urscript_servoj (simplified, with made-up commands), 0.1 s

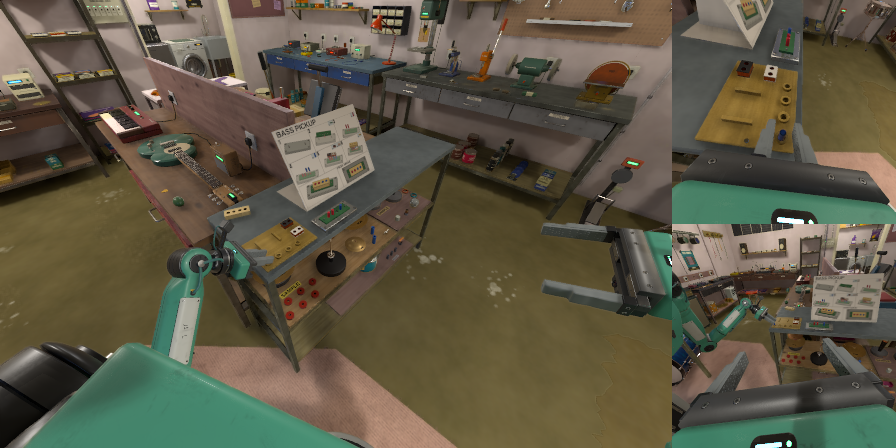R joints 26 27 10 125 -78 91 -32, 474 -198 1156, 17 95 -26, 98 -15 10, 110. L joints -7 14 28 125 -128 78 -33, 500 380 893, 74 -34 -58, -42 -91 0, 26. Torso joints 642. Base. Camera 132 29 1446, 69 25 -67, 34 -94 0
right: servoj([0.4512, 0.4777, 0.1720, 2.1776, -1.3651, 1.5844, -0.5670])
right: rq_move(0)
left: servoj([-0.1287, 0.2500, 0.4841, 2.1858, -2.2326, 1.3688, -0.5832])
left: rq_move(196)
set_torso([0.642])
set_base([0.000, 0.000, 0.0000])

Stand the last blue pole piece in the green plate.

left: servoj([-0.1341, 0.2459, 0.4821, 2.1800, -2.2346, 1.3585, -0.5918])
